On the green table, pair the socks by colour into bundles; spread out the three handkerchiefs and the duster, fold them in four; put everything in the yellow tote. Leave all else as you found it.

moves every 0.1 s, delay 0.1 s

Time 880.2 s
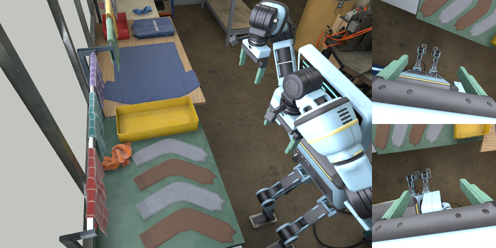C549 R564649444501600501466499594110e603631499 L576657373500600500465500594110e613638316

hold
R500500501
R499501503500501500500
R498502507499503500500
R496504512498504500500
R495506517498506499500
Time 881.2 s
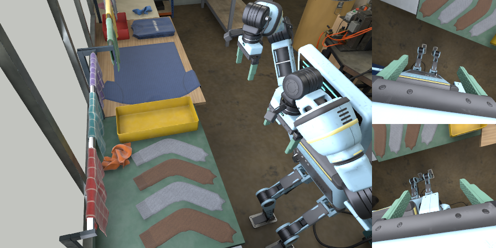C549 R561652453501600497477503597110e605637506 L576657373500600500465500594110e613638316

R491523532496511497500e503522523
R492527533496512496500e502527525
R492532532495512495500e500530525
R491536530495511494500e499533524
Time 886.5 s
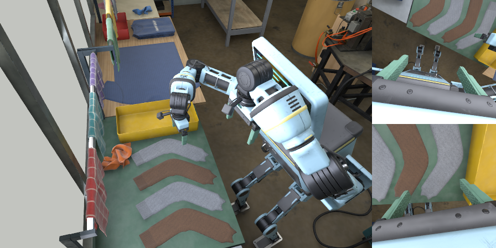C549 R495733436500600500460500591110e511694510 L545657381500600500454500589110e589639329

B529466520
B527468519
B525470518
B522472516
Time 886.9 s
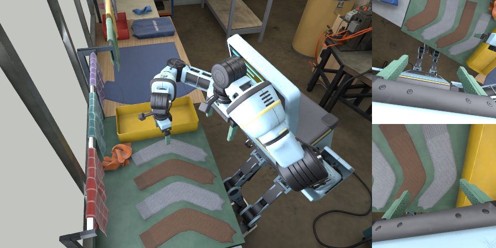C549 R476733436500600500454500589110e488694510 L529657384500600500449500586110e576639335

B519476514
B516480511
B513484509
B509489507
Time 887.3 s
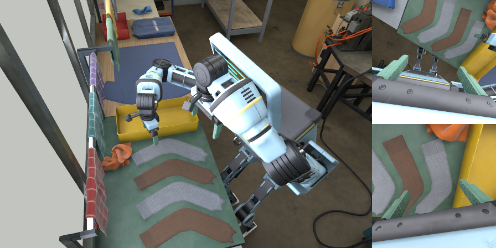C549 R462733435500600500450500587110e471694510 L518657385500600500445500584110e567639338

B505494504
hold
hold
hold
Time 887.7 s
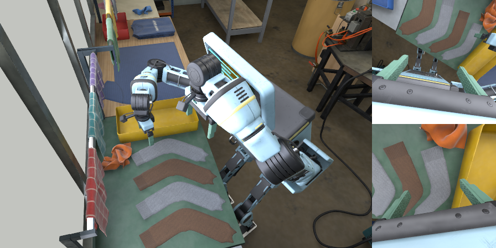C549 R458733434500600500449500586110e466694509 L514657385500600500444500583110e565639339

hold
hold
R498502500 L499507504500502500500
R497504499500500500494 L499514509500505501494
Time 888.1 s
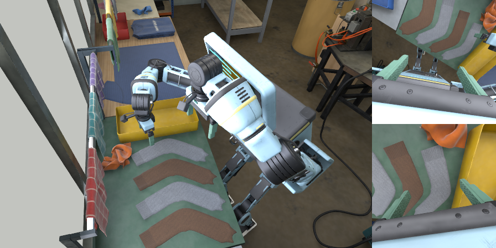C549 R459733434500600500449500586110e467694509 L515657385500600500444500583110e565639339

R494507498 L498523514500507502500
R492509498500500500493 L497529518500509503490
R492511497 L498535520500511503500
R492512497500499500495 L498538522499512503496e490511498
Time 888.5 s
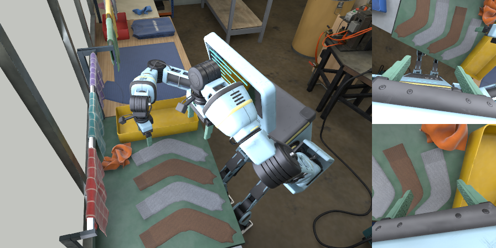C549 R456736433500600500449500586098e466695509 L514666391497600500453499588099e562642337

R491512497 L499540522499513503500e489511500
R492512498500499500495 L499540522500513503495e488513500
R492512498 L500540522500513503500e486514502
R492512497500500500494 L500540521500512503495e486514503
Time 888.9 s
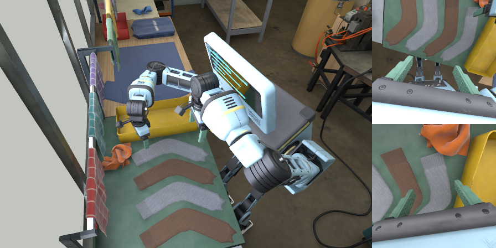C549 R453741432500600500448500585088e466697507 L513683400493600499470498595090e557647337

R493513497 L501540520500512503500
R494513498500500500495 L502541520500513503495
R494512499 L502540520500513503500
R494513499500499501495 L502536517500511502495
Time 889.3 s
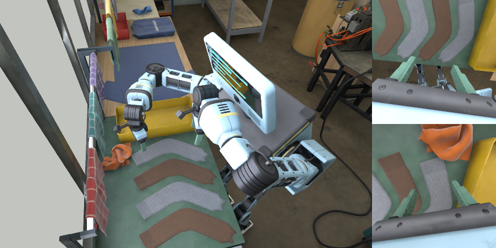C549 R450747431500600500448500585077e465699506 L514701409488599501489498599080e551654338

R494513499 L501521510500506502500
R496512498 L501507503500502501500
R498507499
hold
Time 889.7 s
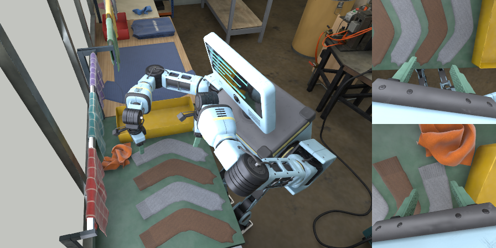C549 R448752430500600500447500585072e465701505 L514711414486599502500498600075e547658340

hold
hold
R500501499 L492505496500500498500
R499503499500500499496 L484511493500500496500e495508500
R498505499 L478518490499500494500
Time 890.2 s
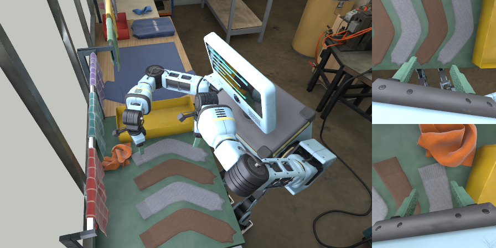C549 R447753430500600500447500585072e465701505 L513711414487599502500498600075e547659340

R499506500500499500494 L475523490499501493500
R499507500 L481530494499502494500
R499508500500500500497 L490534499500504497494
R499509500 L499538505500506501500
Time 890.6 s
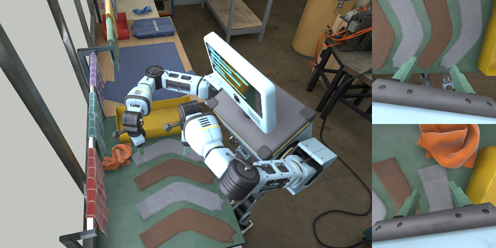C549 R447755430500600500446500584065e465702505 L504721410497600501501499600075e542667341

R499509499500500500497 L506540511500508505493e494514502
R499509499 L511542518501509506500e493513507
R499509499500500500497 L513542522501509506496
R499509500 L515541524501509507500
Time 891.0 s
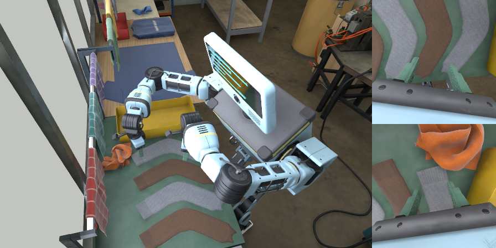C549 R446759430500600500447500585059e465703504 L506739414492600502512499599066e539674342

R499510500500500500497 L517539524501509506496
R498510500 L519536523501509505500e489531512
R498510499 L519532522501509504497e490547508
R499509499 L520527522501508503500e492549508
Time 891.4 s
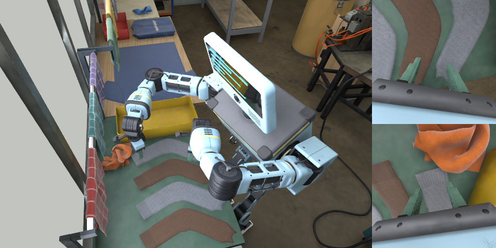C549 R446763430500600500447500585053e465705504 L512754423485599504524500597058e534683348

R499508500 L520522520501506502500e495543511
R500506501 L513513512500504501500e498535506
R500500500500500500497 L505503505e501526500
L500501500500500500500e502521498
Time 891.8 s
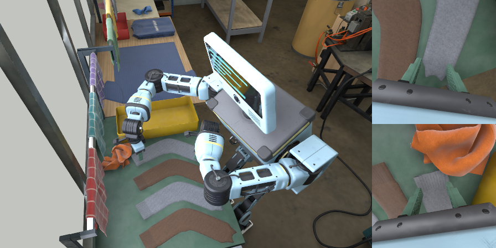C549 R445767430500600500447500585053e465706504 L520765433481598507535500594055e532702352

R500501500 L501502500500500500497e502520499
R499503500 L506506505500501500500e502521504
R499503500 L509507508500502501500
L506505505
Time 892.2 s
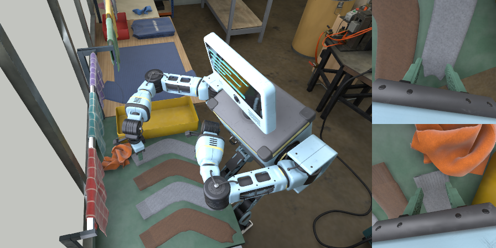C549 R445767429501600500447500585050e465706504 L521766434481598508536500593052e533711352

hold
hold
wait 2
R500501500 L500501501
R500504500 L500504500
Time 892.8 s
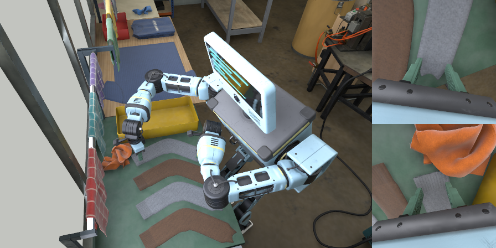C549 R445768429501600500447500585050e465706503 L523767435481598508537500593052e533712353

R500507500 L500506500
R500508500 L499507500
R500508500 L499507500
R500506500 L499505500
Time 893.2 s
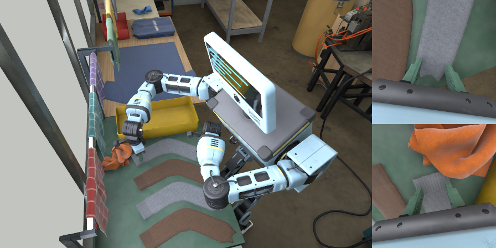C549 R445770429501600500447500585050e465707503 L523770435481598508537500593052e533713353

R500504500 L499503500
R500503500 L500502500
R500503500 L500503501
R500503500 L500503501
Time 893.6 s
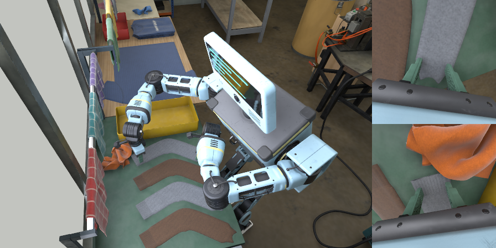C549 R445772429501600500447500585050e465708503 L523771435481598508537500593052e533714353

R500503500 L499503500
R500503500 L499502500
R500504500 L500503500
R500504500 L500503500
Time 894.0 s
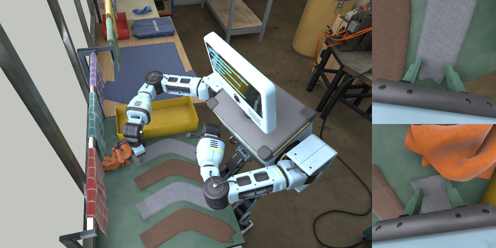C549 R445773429501600500447500585050e465709503 L522772435481598508537500593052e533715353

hold
hold
R500504500500500500490 L499503500500500500490
R500503500500500500490 L499503500500500500490
hold
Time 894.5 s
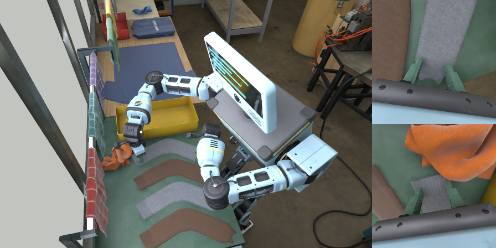C549 R445773429500600500447500585043e465709503 L522772436481598508537500593043e533715353

hold
R500503501500500500490 L500503499500500500492
R500504501500500500490
R500503501500500500503
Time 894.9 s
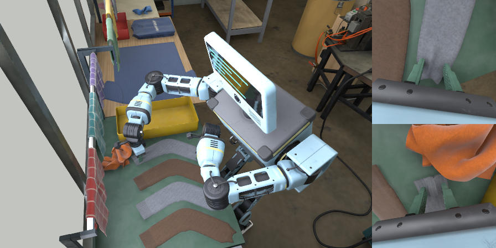C549 R445773429500600500447501585030e465709503 L522772436481598509537499593035e533715353

hold
R500504500501500500490 L500503499499500500490
R500504500501500500490 L500503499499500500490
R500503501
